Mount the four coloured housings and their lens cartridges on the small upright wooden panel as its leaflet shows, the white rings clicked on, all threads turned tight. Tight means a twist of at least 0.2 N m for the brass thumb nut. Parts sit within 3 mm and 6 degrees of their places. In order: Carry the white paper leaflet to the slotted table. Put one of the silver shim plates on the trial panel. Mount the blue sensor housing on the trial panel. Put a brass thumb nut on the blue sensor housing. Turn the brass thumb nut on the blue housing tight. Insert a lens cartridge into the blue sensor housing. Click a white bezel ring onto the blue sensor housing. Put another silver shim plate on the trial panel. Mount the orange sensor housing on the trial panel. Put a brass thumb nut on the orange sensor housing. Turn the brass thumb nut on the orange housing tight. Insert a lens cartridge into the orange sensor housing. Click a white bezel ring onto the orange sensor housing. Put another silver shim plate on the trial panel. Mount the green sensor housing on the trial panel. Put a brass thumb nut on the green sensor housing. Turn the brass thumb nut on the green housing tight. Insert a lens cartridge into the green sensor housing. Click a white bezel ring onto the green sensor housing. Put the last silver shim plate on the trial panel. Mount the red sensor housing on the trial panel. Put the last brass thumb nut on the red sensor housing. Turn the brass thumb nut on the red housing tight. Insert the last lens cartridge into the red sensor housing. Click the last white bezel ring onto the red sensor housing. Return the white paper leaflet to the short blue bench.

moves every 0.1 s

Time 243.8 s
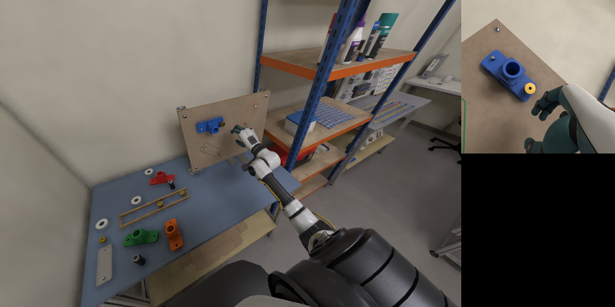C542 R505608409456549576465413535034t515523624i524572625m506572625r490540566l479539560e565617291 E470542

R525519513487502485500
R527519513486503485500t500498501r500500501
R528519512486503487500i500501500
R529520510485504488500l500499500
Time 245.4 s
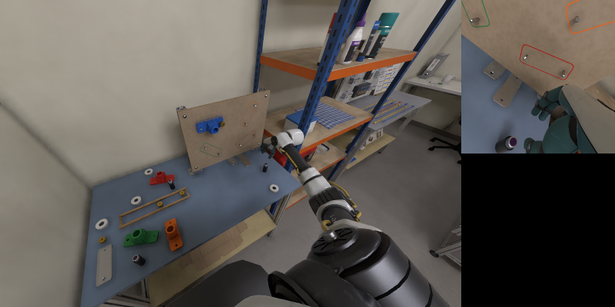C542 R549642412499600506451495587035t515522625i524572625m506572626r490540566l479539560e572600309 E470542

R503510492494500499500
hold
hold
hold
hold
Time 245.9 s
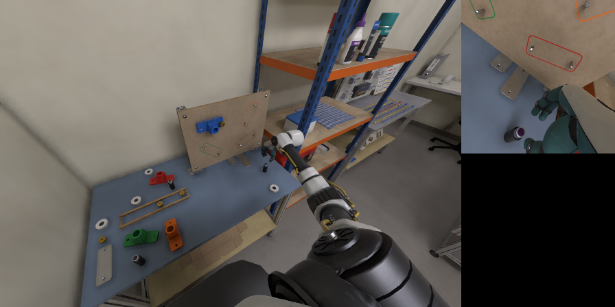C542 R550645410500600500451500587035t515522625i524572625m506572626r490540566l479539560e571600309 E470542

R499512500
R499525500
R499530499500499500500
R499524499
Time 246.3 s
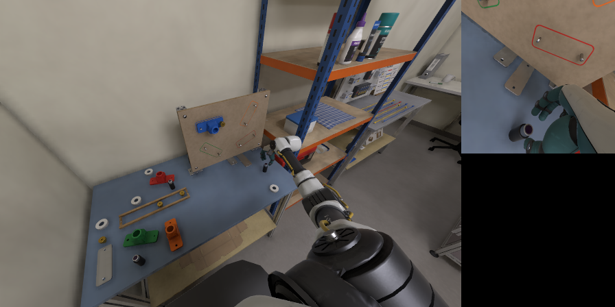C542 R550653410500600500451500587035t515522625i524572625m506572626r490540566l479539560e567602310 E470542

R499517499
R499512498
R500505499
hold
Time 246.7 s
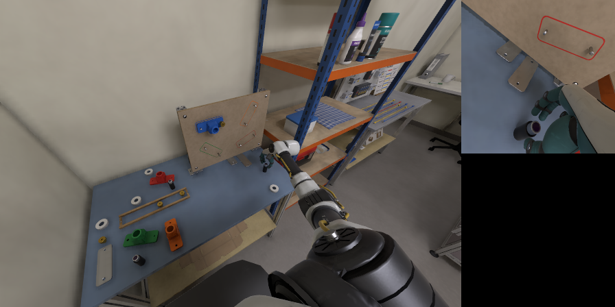C542 R550659410500600500451500587035t515522625i524572625m506572626r490540566l479539560e565604310 E470542

R500498499
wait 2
Rt500505500i500496500m500494500
hold
Rt500505500i500496500m500494499
Rt500505500i500496500m500494499
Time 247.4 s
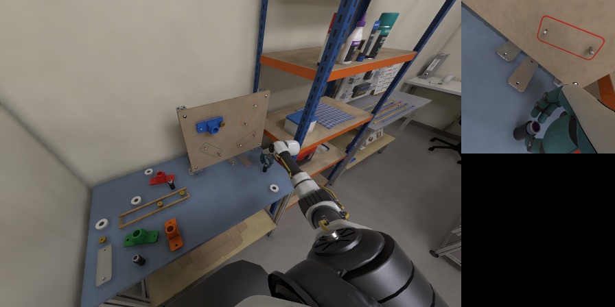C542 R550659410500600500451500587026t515527625i524568625m506567626r490540566l479539560e565604310 E470542

Rt500505500i500496500m500495500
Rt500504500i500496500m500496500
Rt500505500i500496500m500495500
Rt500505500i500496500m500495500
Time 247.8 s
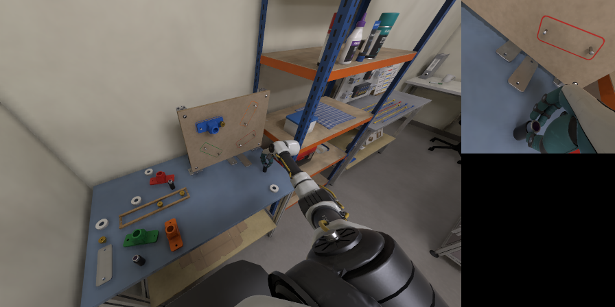C542 R550659410500600500451500587016t515531625i524563625m506561625r490540566l479539560e565604310 E470542

Rt499500500i500496500m501500500
Ri500495500m500501499
Rt500506499i500499500m500497499
Rt501515496i499497499m499493498r500500498l500501498
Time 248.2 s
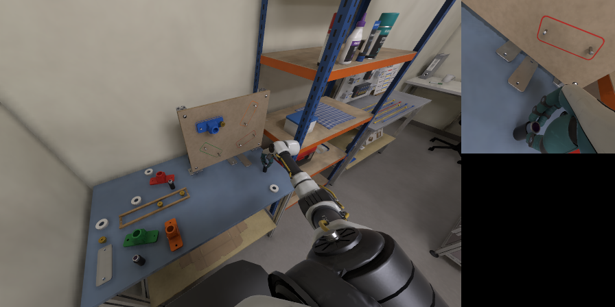C542 R550659410500600500451500587014t515531625i524560626m506561625r490540566l479539560e565604310 E470542

Rt502516495i499497498m500493498r500500497l501500497
Rt502516495i499494498m500492497r500500497l501501497
Ri499493497m500491496r500500497l501501497
Rr500500497
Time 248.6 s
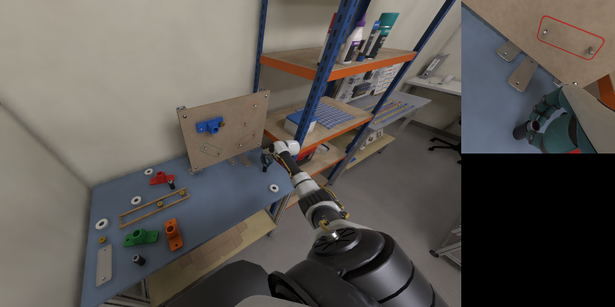C542 R550659410500600500451500587012t516534625i524561625m507560626r490540563l479540556e565604310 E470542

Rr500500497l500500498
Rr500500497l500500498
hold
R499496498t500515495r500501497l500501498
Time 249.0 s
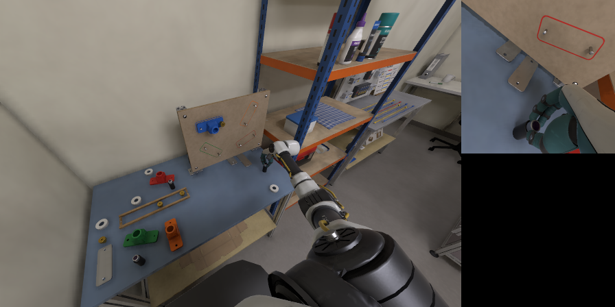C542 R550659410500600500451500587011t516534625i524561625m507560625r490540559l479540554e565604310 E470542

R499484498
R499472499
R498470504505498499500r500501499l500501498
R495477508510495499500
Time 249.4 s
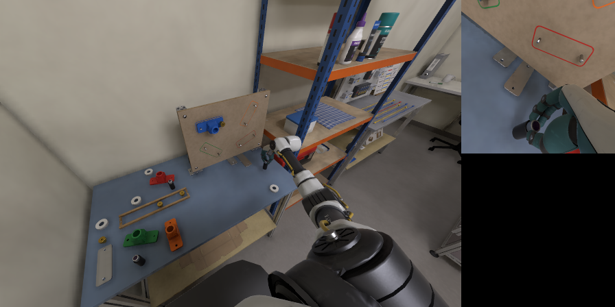C542 R550651411501600502450498587011t516534625i524561625m507560625r490541557l478541552e568602309 E470542

R492482509514493499500
R490484508516491499500r499501499
R488485505517490498500
R487485502518490497500t501516495m499491496
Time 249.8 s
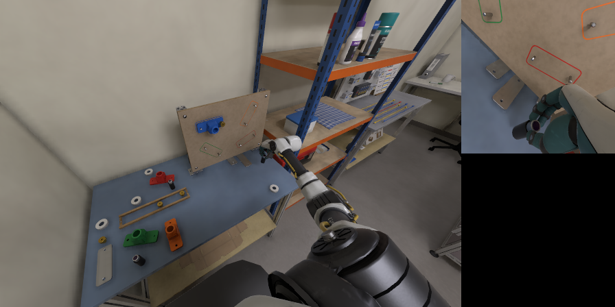C542 R547645415501597523440483578011t516534625i524561625m507560625r490542556l478542551e571603307 E470542

R487484499517490496500
R486483497517490496500t501515495
R485481495517490496500
R484481492517490497500
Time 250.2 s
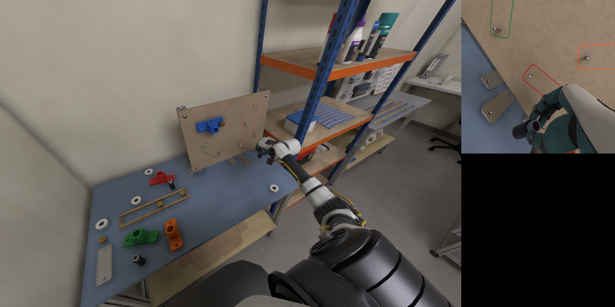C542 R542639416502590544430470564011t516534625i524561625m506560625r490542556l478542551e575604302 E470542

R483479490517490497500
R483479488517491497500
R482477486517491497500
R481476484517490497500
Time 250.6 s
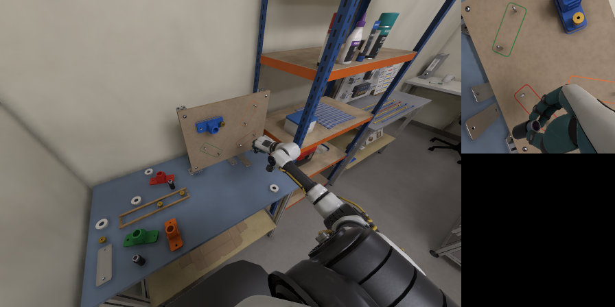C542 R535631412499577564421460547011t516534625i524561625m506560625r490542556l478542551e581604296 E470542

R480474482518490497500
R480473481518491498500t500517495i498493498m500490496
R480472479517491499500t500515495m500491496
R479471478517490500500t500517495m500490496
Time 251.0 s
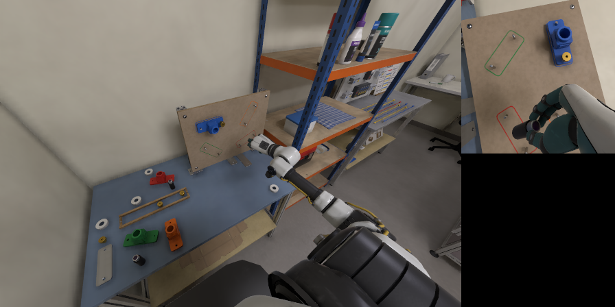C542 R527621406492560579415454526011t516534625i523561625m506559625r490542556l478542551e586603291 E470542

R478470476517489501500t500518494i499492498
R477470475517490502500t501520493i499491497m499489495
R476470474516490503500i499490497m499488494
R475472473515490505500
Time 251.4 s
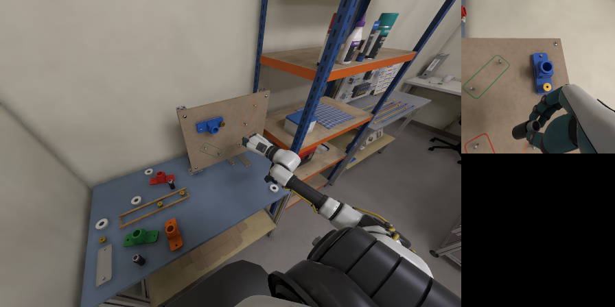C542 R518609398479541589414449503011t516534625i524560625m506559625r490542556l478542551e590601286 E470542

R478476475513491506500i498491497
R482481479510493507500
R484485482508494507500e492513491
R483486482507495509500e487517490
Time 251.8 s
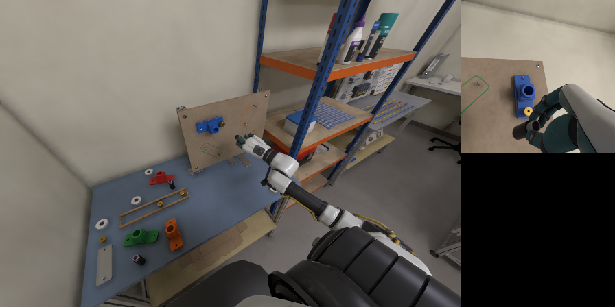C542 R511600389467525591419443487011t516534625i524560625m506559625r490542556l478542551e589604283 E470542

R479487479507494511500
R476485476508493513500
R474488473509492514500
R473490477508493512500
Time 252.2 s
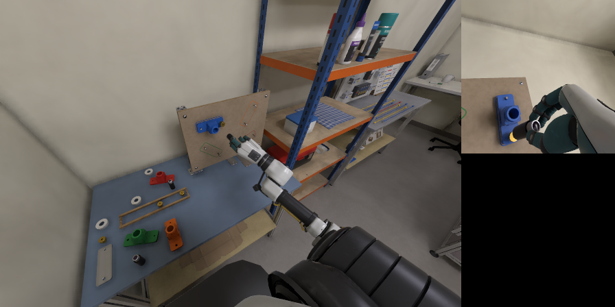C542 R502595380457509590431432474011t516534625i524560625m506559625r490542556l478542551e580614277 E470542

R474494490506494508500
R478498502504495504500
R487499506
R495500503
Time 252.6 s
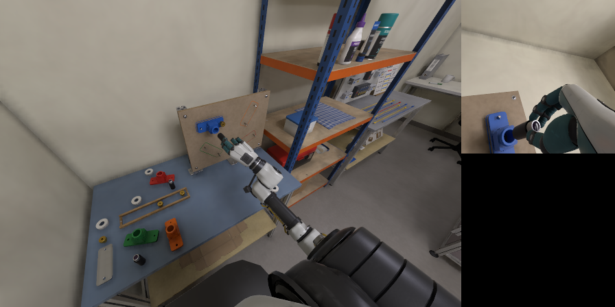C542 R494593378451500587438429465011t516534625i524560625m506559625r490542556l478542551e568621277 E470542

R499499500
hold
hold
Rt500520493
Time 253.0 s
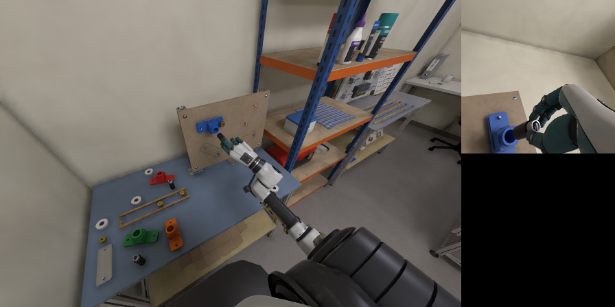C542 R494594379451500587438429465011t516534625i524560625m506559625r490542556l478542551e568621277 E470542

hold
hold
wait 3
R498499500
hold
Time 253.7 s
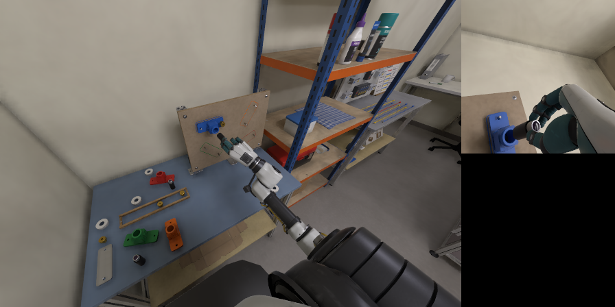C542 R493594379451500587438429465011t516534625i524560625m506559625r490542556l478542551e567621277 E470542

hold
hold
R495498507501500500500
R490498516
R487498522501500501500
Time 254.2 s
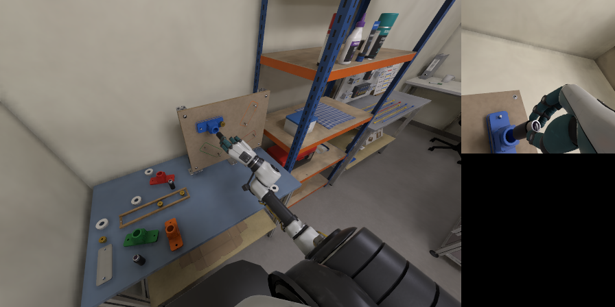C542 R492593382451499587438430465011t515534625i524560625m506559625r490542556l478542551e564622280 E470542

R487499521501500501500
R492498513
hold
hold
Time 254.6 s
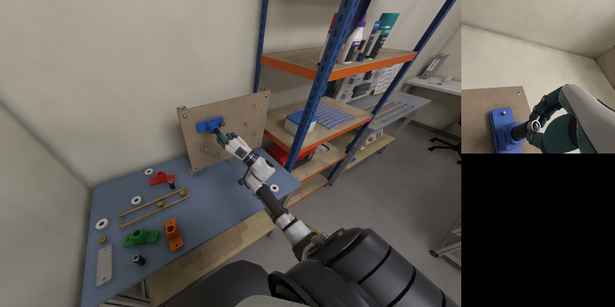C542 R489593387451498587439429464011t516534625i524560625m506559625r490542556l478542551e558623284 E470542

hold
hold
R498499499
hold
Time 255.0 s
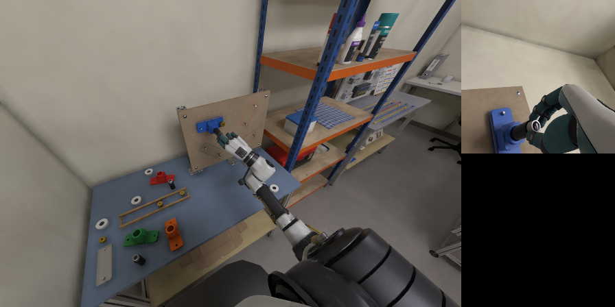C542 R489593387451498587439429464011t516534625i524560625m506559625r490542556l478542551e558623284 E470542

hold
hold
R499498500
R499498502
R498498504
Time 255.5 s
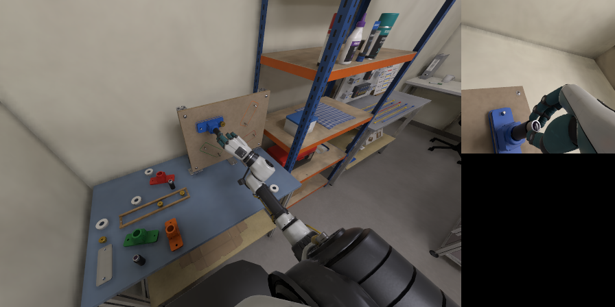C542 R489593388451498587439429464011t516534625i524560625m506559625r490542556l478542551e558623285 E470542

R497499505
R496499505
R495498505501501500500
R496498505
